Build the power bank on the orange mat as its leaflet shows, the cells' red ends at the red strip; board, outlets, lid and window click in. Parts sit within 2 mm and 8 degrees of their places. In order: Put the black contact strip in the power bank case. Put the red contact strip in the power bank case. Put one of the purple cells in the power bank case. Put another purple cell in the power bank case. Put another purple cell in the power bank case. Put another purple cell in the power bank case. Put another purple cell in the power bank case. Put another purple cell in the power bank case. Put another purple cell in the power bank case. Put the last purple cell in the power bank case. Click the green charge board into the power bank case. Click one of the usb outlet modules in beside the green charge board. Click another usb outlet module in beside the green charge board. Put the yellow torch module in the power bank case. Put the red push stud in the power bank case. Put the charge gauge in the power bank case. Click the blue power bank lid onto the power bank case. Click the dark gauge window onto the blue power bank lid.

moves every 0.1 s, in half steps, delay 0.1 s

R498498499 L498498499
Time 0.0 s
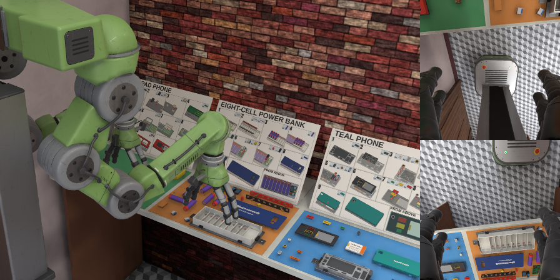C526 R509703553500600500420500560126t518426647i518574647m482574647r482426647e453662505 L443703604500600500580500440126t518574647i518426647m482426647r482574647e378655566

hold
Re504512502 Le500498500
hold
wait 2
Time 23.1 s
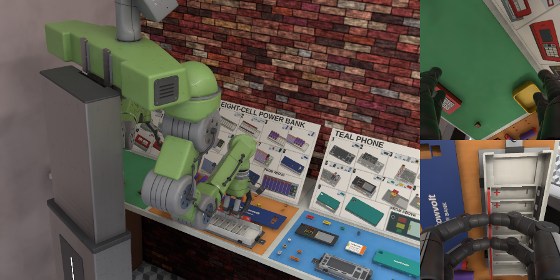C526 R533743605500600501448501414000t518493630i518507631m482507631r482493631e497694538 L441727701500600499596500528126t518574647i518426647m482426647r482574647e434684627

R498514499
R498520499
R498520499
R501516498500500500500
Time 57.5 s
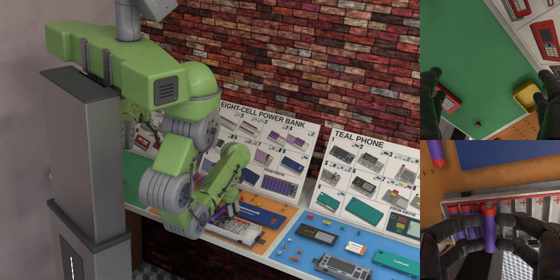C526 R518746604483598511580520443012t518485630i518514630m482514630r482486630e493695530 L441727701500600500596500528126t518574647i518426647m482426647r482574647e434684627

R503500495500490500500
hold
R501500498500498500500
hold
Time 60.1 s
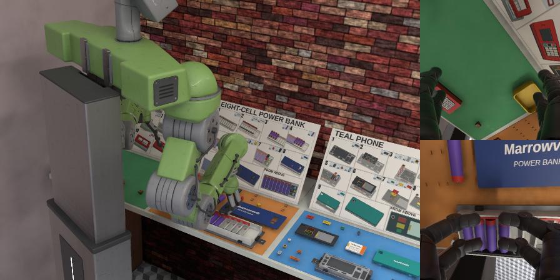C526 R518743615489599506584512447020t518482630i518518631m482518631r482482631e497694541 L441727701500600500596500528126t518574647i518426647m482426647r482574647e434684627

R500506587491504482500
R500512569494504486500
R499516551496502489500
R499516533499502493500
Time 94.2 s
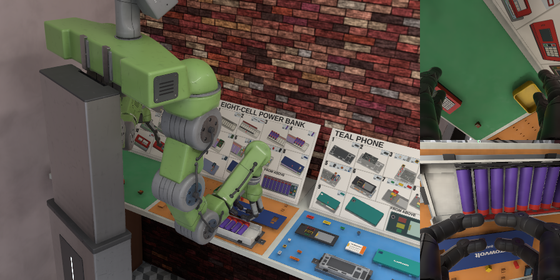C526 R536743610489599511415485551013t518486630i518514630m482514630r482487630e502707544 L441727701500600500596500528126t518574647i518426647m482426647r482574647e434685627

R497494606503502490500t500499501
R495496605504500488500
R496496603504500488500
R495498605502502487500
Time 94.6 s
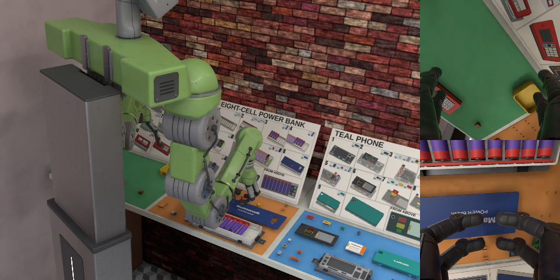C526 R536743630496599511415490552014t518485631i518515630m482515630r482485630e506706555 L441727701500600500596500528126t518574647i518426647m482426647r482574647e434685627

R496502603502502487500
R496506598503502490500
R497508588504502493500
R498510572504500493500
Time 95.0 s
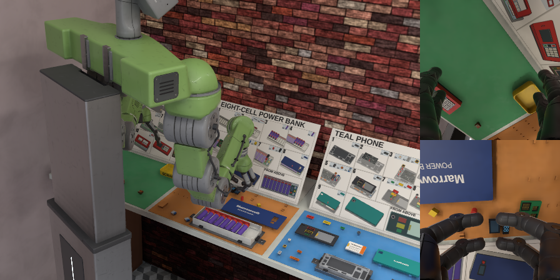C526 R535744651503599511415497553014t518485631i518515630m482515630r482485630e508701571 L441727701500600500596500528126t518574647i518426647m482426647r482574647e434685627

R499510555504500493500
R500506536
R500504522
R500502509501500498500
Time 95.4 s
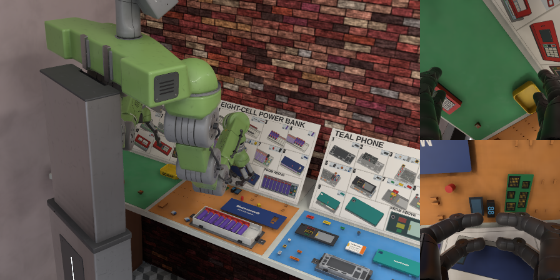C526 R535746662507599511415500553014t518485631i518515630m482515630r482485630e509696581 L441727701500600500596500528126t518574647i518426647m482426647r482574647e434685627

R500500500501500498500
hold
hold
hold
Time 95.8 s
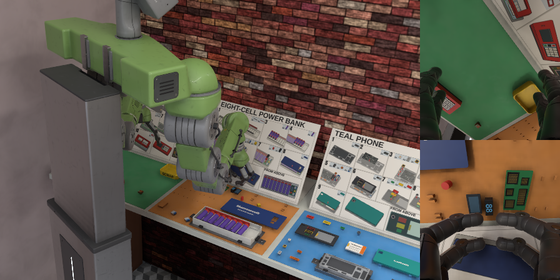C526 R535746663507599512415500553014t518485631i518515630m482515630r482485630e509695582 L441727701500600499596500528126t518574647i518426647m482426647r482574647e434685627

hold
R499498497500494500500t500495500i500505500m500505500r500494500
R499498497500488500500t500493500i500507500m500507500r500493500
R497500496500478500500
R495500496500472500500
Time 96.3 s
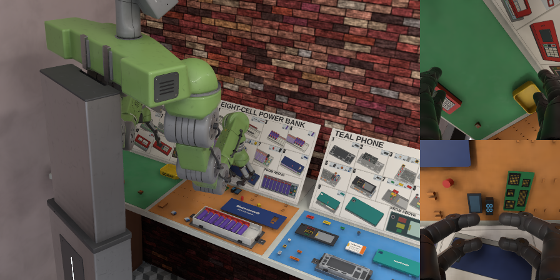C526 R535746663506599512411500546026t518479631i518521631m482521630r482480630e509695582 L441727701500600499596500528126t518574647i518426647m482426647r482574647e434685627

R495498496500466500500
R495498496500464500500r500499500
R495500496500462500500
R495500496502462501500
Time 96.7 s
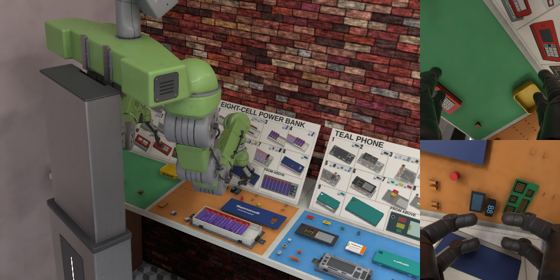C526 R534746662503599513402500522028t518478631i518522631m482522630r482478631e509695581 L441727701500600499596500528126t518574647i518426647m482426647r482574647e434685627

R495498496502464501500
R495498496500464500500
R495498497500464500500
R495498497500464500500
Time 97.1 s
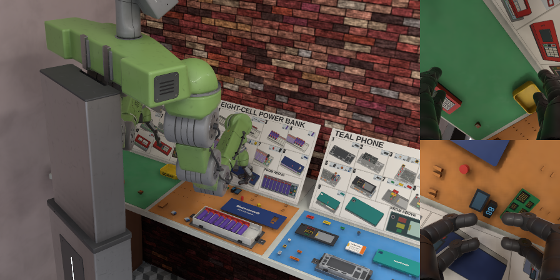C526 R533746662500599514400500499028t518478631i518522631m482522630r482478631e510696580 L441727701500600499596500528126t518574647i518426647m482426647r482574647e434685627

R497498496501464498500
R495498496501462498500
R495498496500462500500
R495498496500464500500
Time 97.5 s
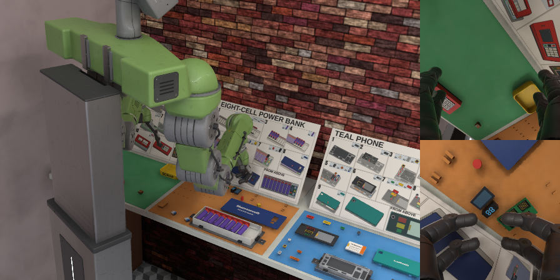C526 R532746662497599514404501472028t518478631i518522631m482522630r482478631e510695580 L441727701500600499596500528126t518574647i518426647m482426647r482574647e434685627

R495500496500464500500
R495500497500464500500
R495498497500464500500
R495498496500464500500
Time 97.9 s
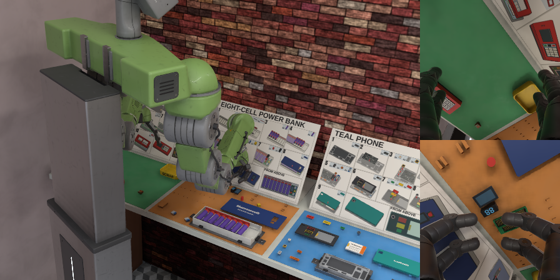C526 R531746662493599512416501446028t518478631i518522631m482522630r482478631e511694581 L441727701500600499596500528126t518574647i518426647m482426647r482574647e434685627

R495498496500462500500
R495498497502464501500
R495498497502466501500
R495498496500468500500
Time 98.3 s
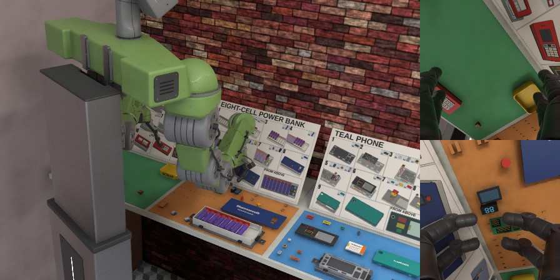C526 R530746661490599510431501428028t518478631i518522631m482522630r482478631e511693582 L441727701500600499596500528126t518574647i518426647m482426647r482574647e434685627

R497498496500472500500
R496498498500478500500
R497498496500486500500
R499498497500492500500
